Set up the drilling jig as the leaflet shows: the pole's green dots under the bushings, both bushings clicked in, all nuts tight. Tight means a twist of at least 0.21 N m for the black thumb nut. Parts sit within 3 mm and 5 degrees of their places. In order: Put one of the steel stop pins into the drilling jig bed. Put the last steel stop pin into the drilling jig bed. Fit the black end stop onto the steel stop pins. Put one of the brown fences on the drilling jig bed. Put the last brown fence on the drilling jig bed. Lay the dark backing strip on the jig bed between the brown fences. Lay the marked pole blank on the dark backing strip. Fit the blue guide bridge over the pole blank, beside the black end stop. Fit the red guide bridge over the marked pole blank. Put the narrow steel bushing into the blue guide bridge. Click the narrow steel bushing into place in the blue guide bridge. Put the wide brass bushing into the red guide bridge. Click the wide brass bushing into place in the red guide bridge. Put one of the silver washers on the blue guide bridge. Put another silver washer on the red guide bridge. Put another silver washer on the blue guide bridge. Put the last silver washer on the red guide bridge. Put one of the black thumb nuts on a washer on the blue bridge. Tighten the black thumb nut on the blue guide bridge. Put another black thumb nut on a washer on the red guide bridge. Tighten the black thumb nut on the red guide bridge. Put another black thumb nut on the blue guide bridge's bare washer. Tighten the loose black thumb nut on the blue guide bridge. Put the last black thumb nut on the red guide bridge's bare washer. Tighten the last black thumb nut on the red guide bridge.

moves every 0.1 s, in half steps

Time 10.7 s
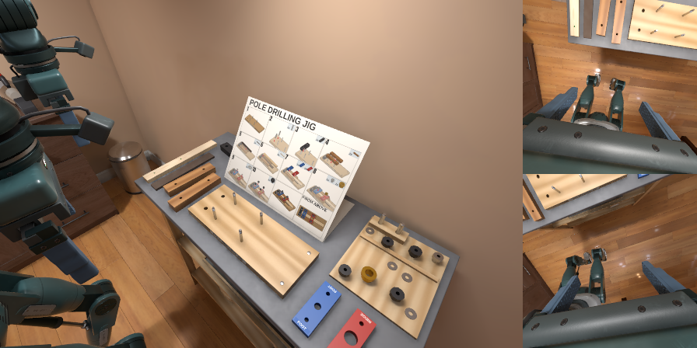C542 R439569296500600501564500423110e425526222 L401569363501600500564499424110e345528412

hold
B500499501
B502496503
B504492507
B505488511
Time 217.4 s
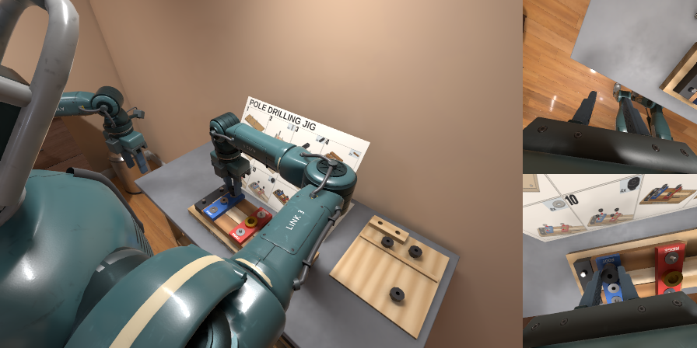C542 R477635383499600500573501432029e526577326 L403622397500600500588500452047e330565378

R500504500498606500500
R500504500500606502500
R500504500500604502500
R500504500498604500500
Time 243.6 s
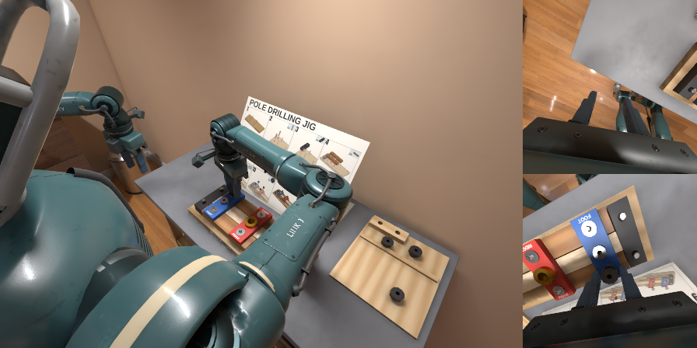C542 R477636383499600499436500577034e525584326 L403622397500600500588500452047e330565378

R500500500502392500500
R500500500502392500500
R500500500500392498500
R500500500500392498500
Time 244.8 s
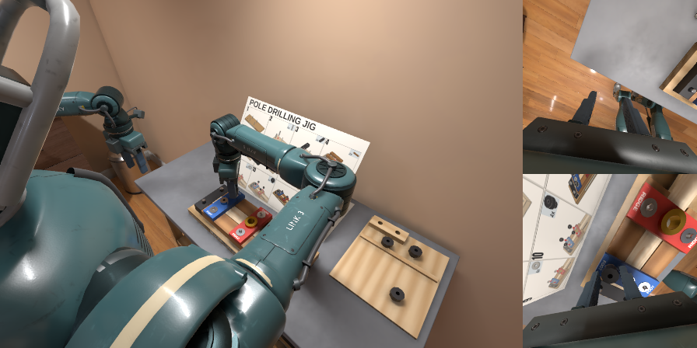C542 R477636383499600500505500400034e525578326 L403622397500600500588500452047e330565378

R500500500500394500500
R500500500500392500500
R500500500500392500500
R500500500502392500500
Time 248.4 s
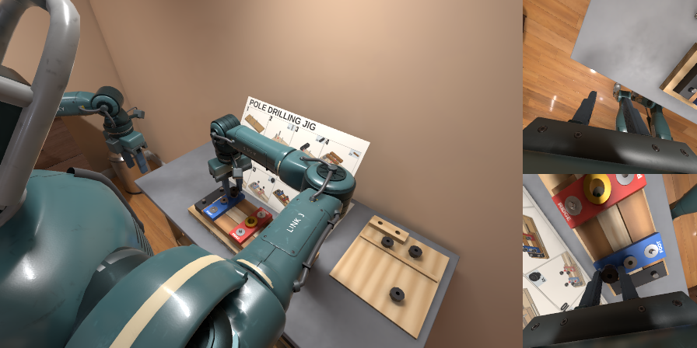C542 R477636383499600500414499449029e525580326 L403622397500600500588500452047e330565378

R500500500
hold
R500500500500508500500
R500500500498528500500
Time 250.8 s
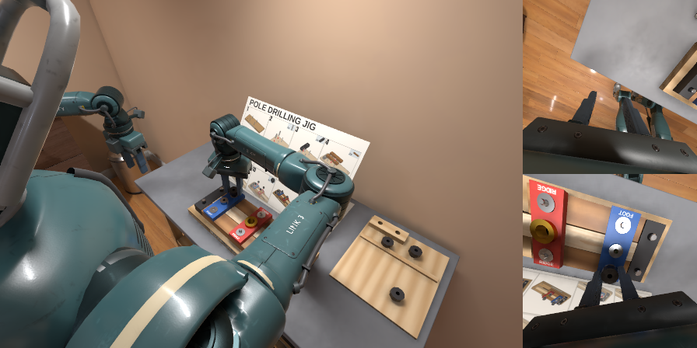C542 R477636383500600500405500531029e525581326 L403622397500600500588500452047e330565378

hold
hold
R500500500500502502510
R500500500500502502509
hold
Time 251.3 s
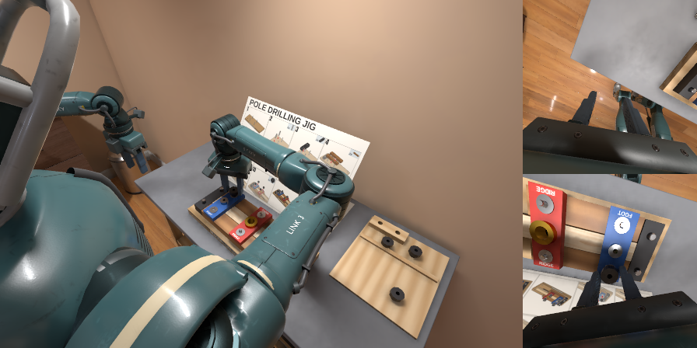C542 R477636383499600500405499531034e525581326 L403622397500600500588500452047e330565378

R500500500
hold
hold
R505474497500500500505
R514454490
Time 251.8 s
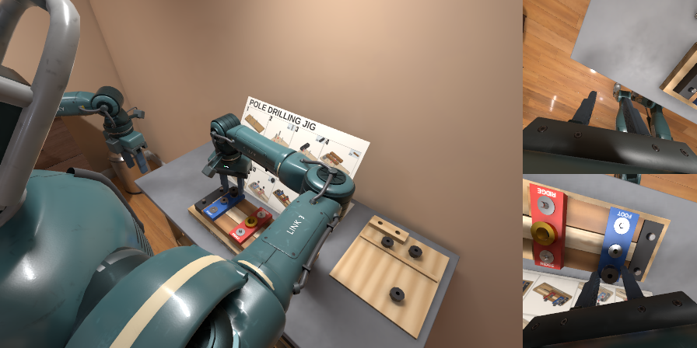C542 R477634383499600500405499532039e526580326 L403622397500600500588500452047e330565378

R543462472500498498500
R572482454500496498500
R585494446500496500500
R586500442500496500500
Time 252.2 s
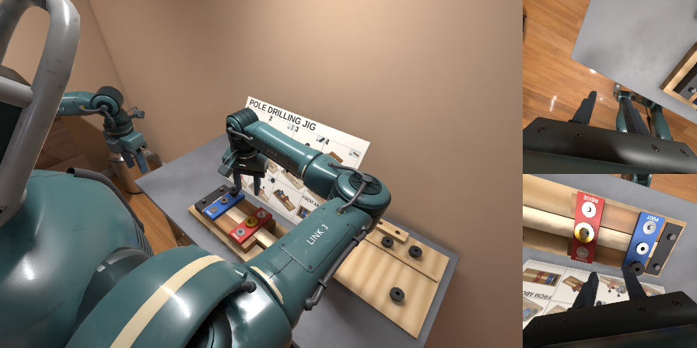C542 R491629374499600501405499530042e538578315 L403622397500600500588500452047e330565378

R584500442498496500500
R585500444498496500500
R585500444500496500500
R585500444500496500500
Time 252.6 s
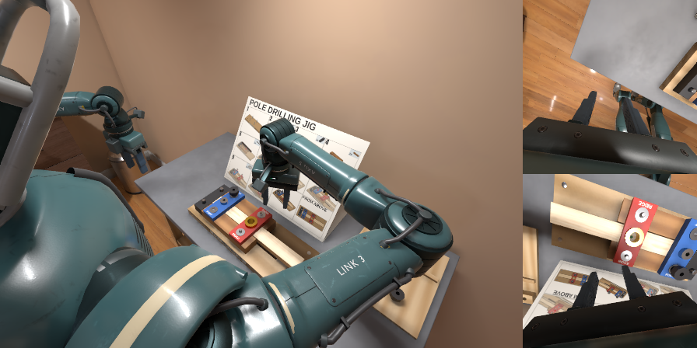C542 R507629363499600500404499527042e550577298 L403622397500600500588500452047e330565378

R585502444498496500500
R585502444498496500500
R585500444498496500500
R585500446500496500500
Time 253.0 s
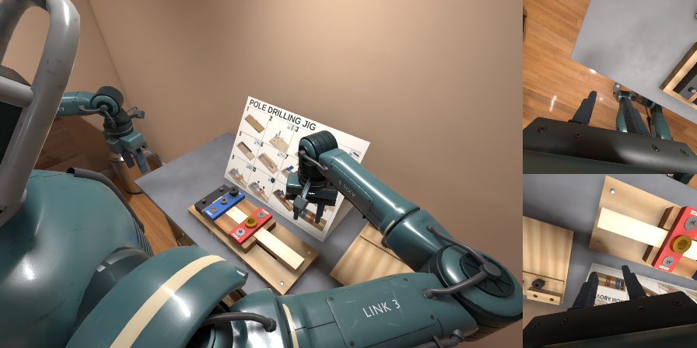C542 R529629348499600500403499524042e556576279 L403622397500600500588500452047e330565378

R587502448500494500500
R590506453
R594512468498496498500
R597518484500496498500
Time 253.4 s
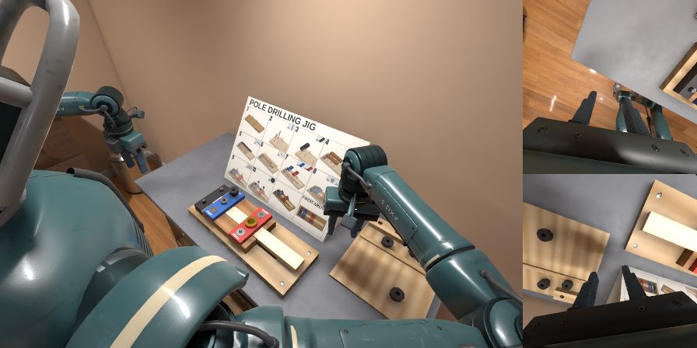C542 R549630338500600500402500520042e558576264 L403622397500600500588500452047e330565378

R597526502500496500500
R597530517500496500500
R591534530500494498500
R586536535
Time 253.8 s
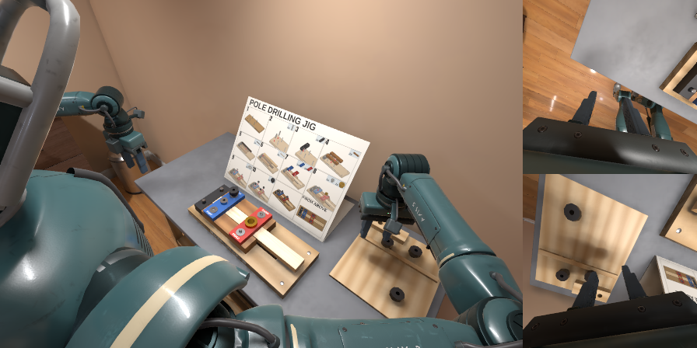C542 R570637341499600500401499516042e558578267 L403622397500600500588500452047e330565378

R570530529500498498500
R549522522500498498500
R524510514
hold
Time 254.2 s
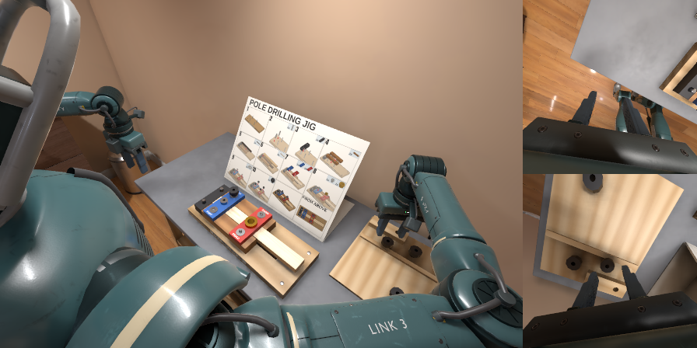C542 R582642345500600500401500515042e557580275 L403622397500600500588500452047e330565378

R500500502
R500500500
hold
hold
R503520496
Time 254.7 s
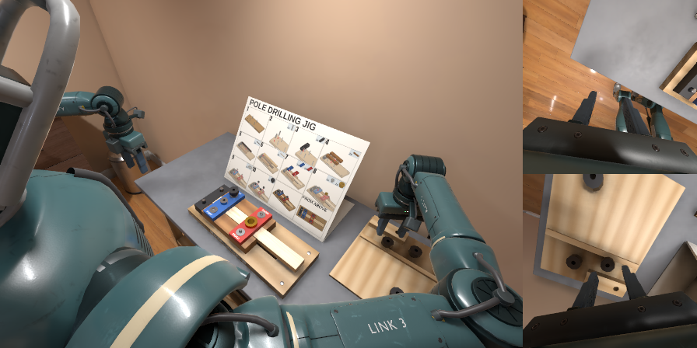C542 R582642345500600500401500515042e557580275 L403622397500600500588500452047e330565378

R507538493e500506502
R505544495500500502500
R502536500
R500522500
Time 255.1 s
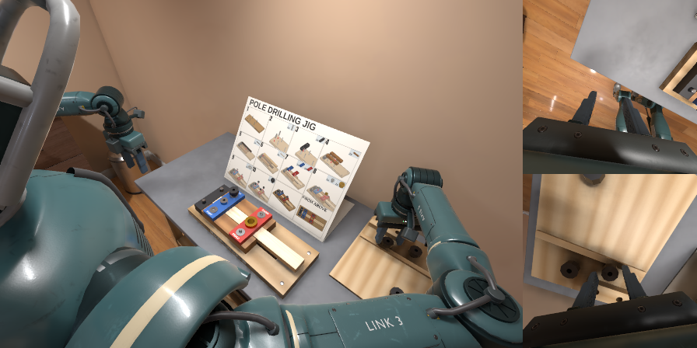C542 R583650344500600500401500515042e556582276 L403622397500600500588500452047e330565378

hold
hold
R500500500500500500460
R500500500500500500460
R498500500500500500460
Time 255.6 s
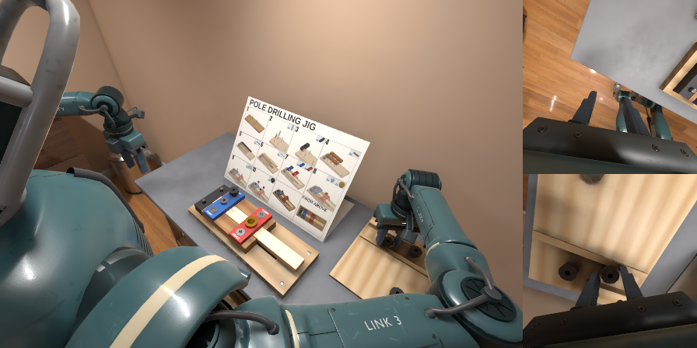C542 R583651344500600500401500515036e556582276 L403622397500600500588500452047e330565378

hold
hold
hold
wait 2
R492476497500496500500
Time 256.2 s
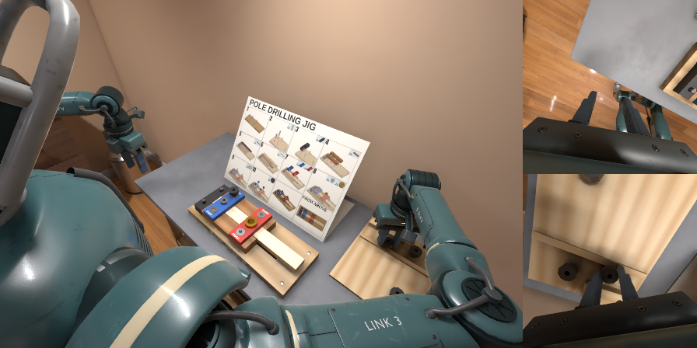C542 R583650344500600500401500515028e556582276 L403622397500600500588500452047e330565378

R479454493500492500500
R452444483500482500500
R427446475500474500500
R417448471500470500500
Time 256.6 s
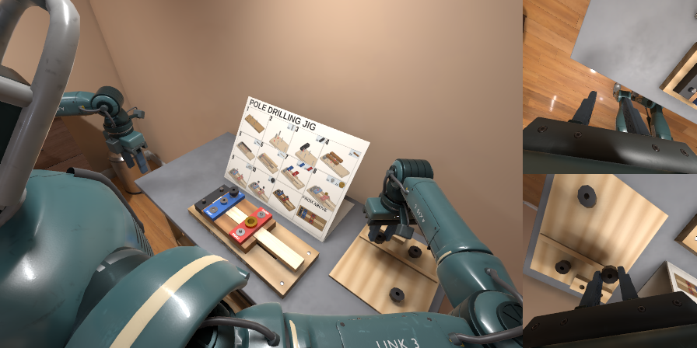C542 R570638340501600500400501499028e558578268 L403622397500600500588500452047e330565378

R415448473500468500500
R410452480498468502500
R404460492498466502500
R402470507500464502500
